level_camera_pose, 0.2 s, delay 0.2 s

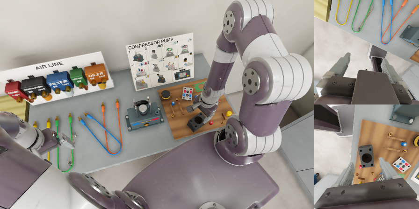R 214 758 359, -1 100 -2, -62 1 79, 73. L -338 585 134, 0 100 0, 85 0 52, 94. Base. Camera 906, 0 88 48, 100 0 0
R554690340499600498438501579073 L416646284500600500585500552094 B500500500

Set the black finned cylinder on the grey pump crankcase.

R555695340499600500442500581073 L415646283
